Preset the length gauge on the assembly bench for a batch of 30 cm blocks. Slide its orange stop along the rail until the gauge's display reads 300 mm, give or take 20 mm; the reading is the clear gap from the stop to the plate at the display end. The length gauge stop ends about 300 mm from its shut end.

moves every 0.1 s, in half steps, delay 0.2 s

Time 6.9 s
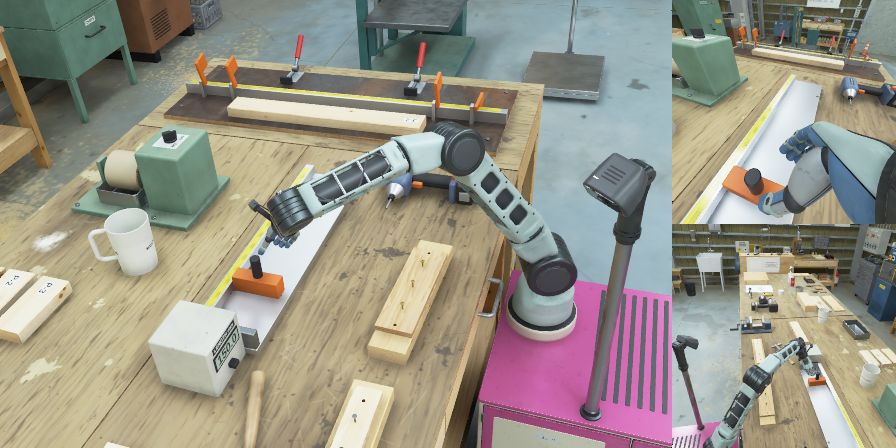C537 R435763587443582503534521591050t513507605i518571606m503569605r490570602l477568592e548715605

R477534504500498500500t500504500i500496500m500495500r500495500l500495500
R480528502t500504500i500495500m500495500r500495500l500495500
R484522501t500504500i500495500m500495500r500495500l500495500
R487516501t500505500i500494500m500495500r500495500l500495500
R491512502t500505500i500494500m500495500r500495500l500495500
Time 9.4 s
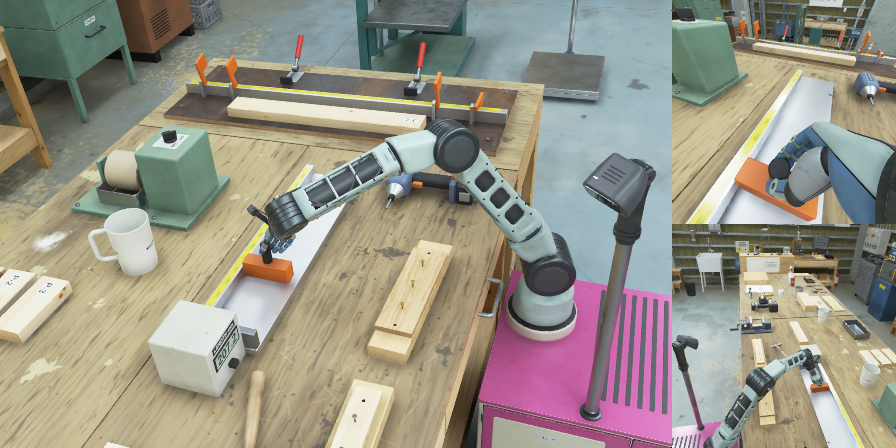C537 R433774606443582502534521592020t513522604i517554605m504556605r490549602l477551592e550714612

R525496558
R521496548
R518496538
R513496526
R509496516
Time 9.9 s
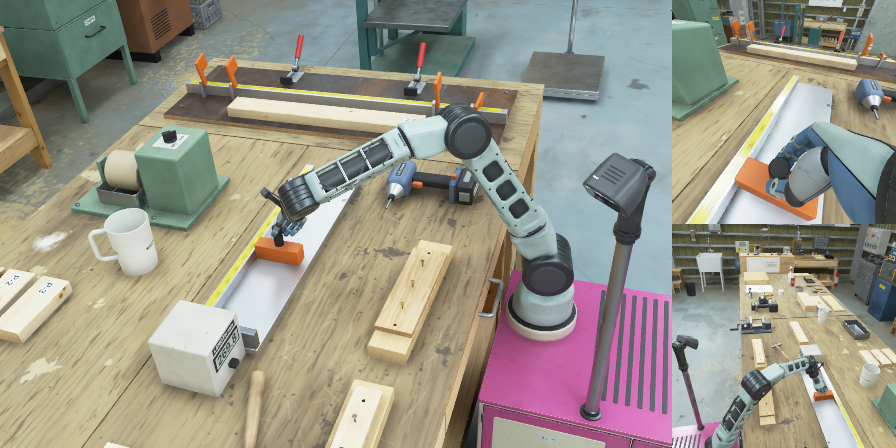C537 R438774621443582503534521592020t513522604i517554605m504556605r490549602l477551592e557710617

R505496509
R504496502499500501500
R503496500t502524491i500487495
Rt502521493i500489497m500493498
Rt501517495i500491497m500494498
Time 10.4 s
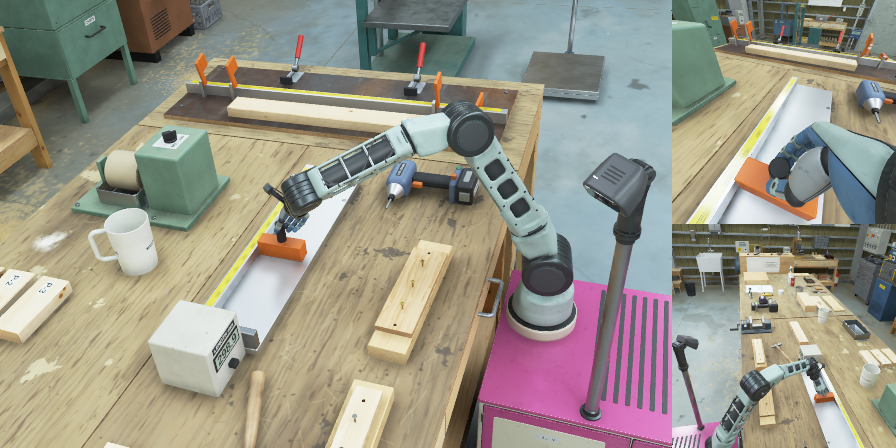C537 R439774623443582502534521592020t513522604i517554605m504556605r490549602l477551592e558709618

R503494500t500506499i499497500m500498500
R506494500t500499500i499501500m500501500r500501500l500501500
R506492500t500498500i499502500m500502500r500503500l500503500
R507490499t500498500i500503500m500504500r500504500l500504500
R510484499t500497500i500504500m500505500r500505500l500505500
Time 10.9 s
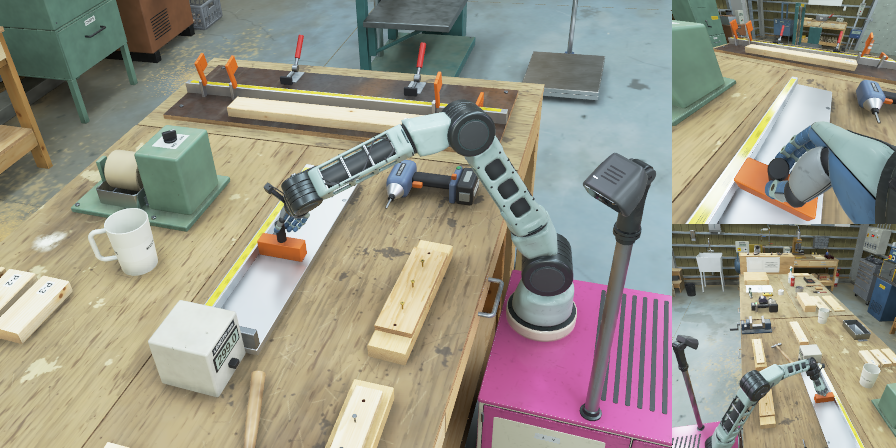C537 R440774623443582502534521592024t512519605i517556605m503557605r490550602l477552592e559709618

R514478498t501489499i500512500m500512500r500516500l500515500
R520468498t501482500i500519500m500518500r500521500l500522499
R527456497t500477500i501525500m500524500r500528500l498524497
R536440498t500481499i501520499m500520499r500520500l500519495
R543426497t500488498m500513499r500513499l500512495
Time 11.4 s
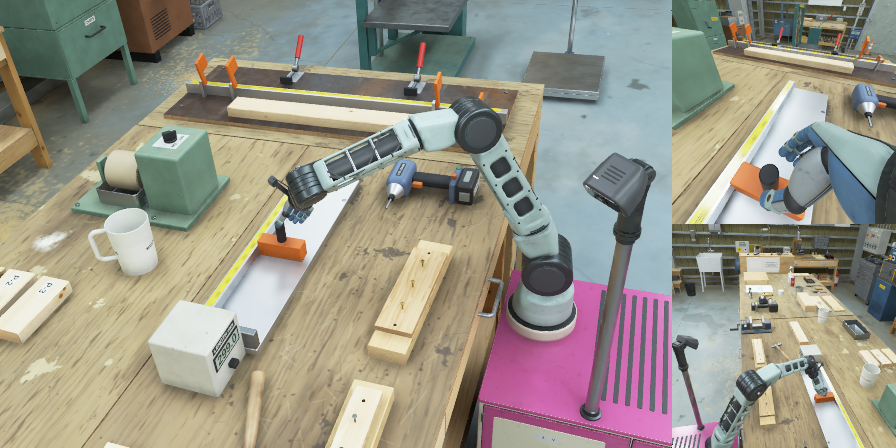C537 R444767623442582502534521592062t513502605i517576606m503577606r490574603l476576591e565706617

R546416497i500505499r500508499
R544416498m500502500
R543418500l500502499
R538426498
R530442497
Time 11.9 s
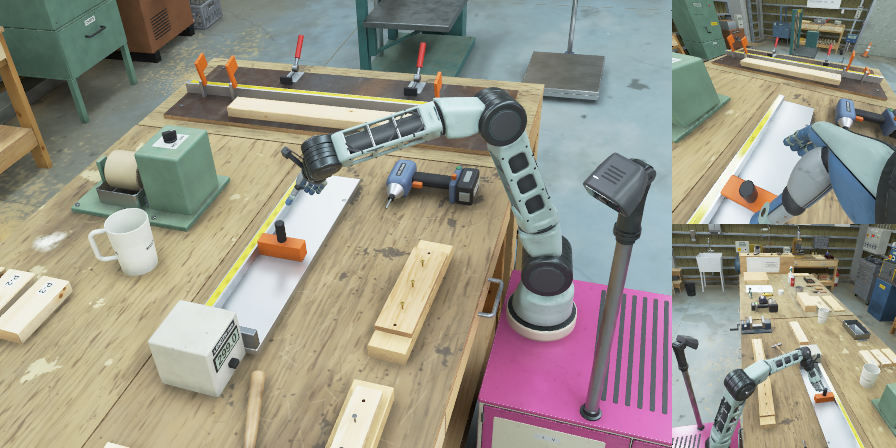C537 R457743622442582502534521592081t513490603i518589604m503590605r489589602l476588586e578701615

R521458497
R514470498
R510480499
hold
hold
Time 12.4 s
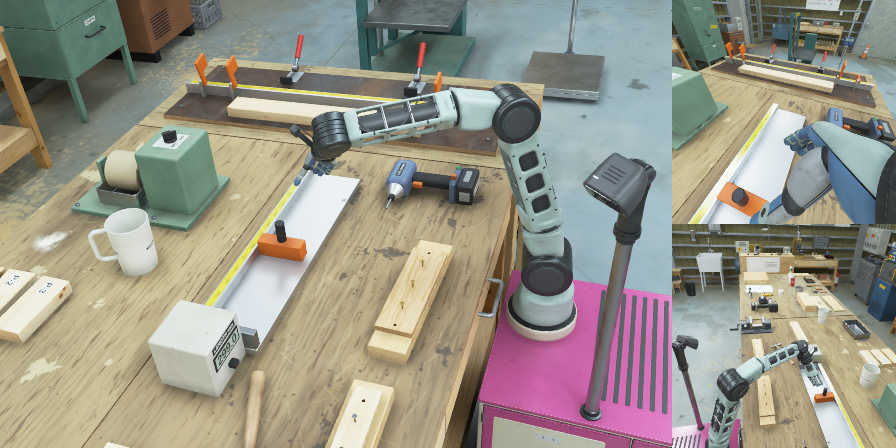C537 R461735622442582502534521592081t513490603i518589604m503590605r489590602l476588586e583699614

R501498499
hold
hold
hold
R501498499
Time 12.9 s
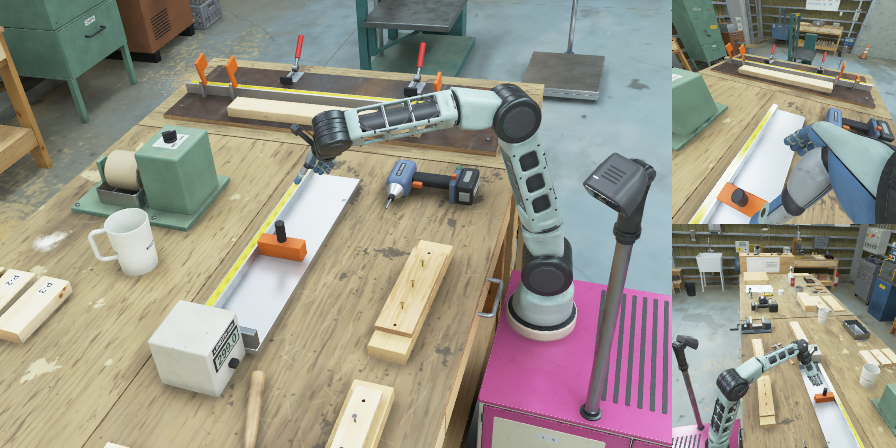C537 R461735622442582502534521592081t513490603i518589604m503590605r489590602l476588586e583699614

hold
hold
hold
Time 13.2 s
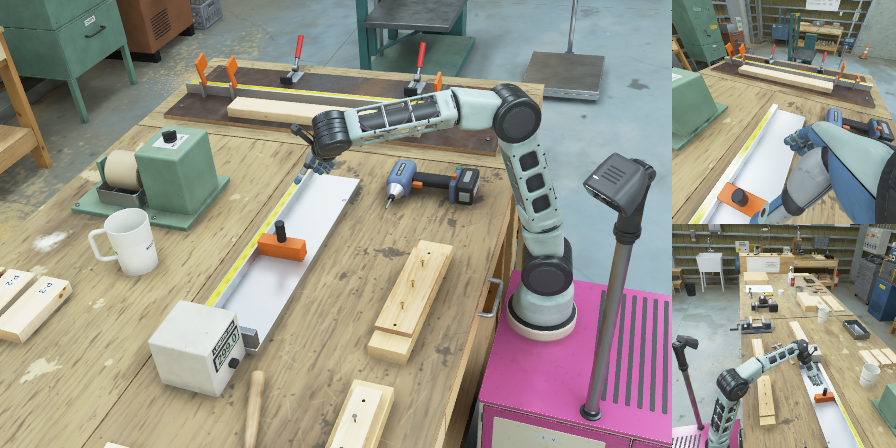C537 R461735622442582502534521592081t513490603i518589604m503590605r489590602l476588586e583699614

hold
hold
hold
hold
hold
hold
hold
R501498499
done
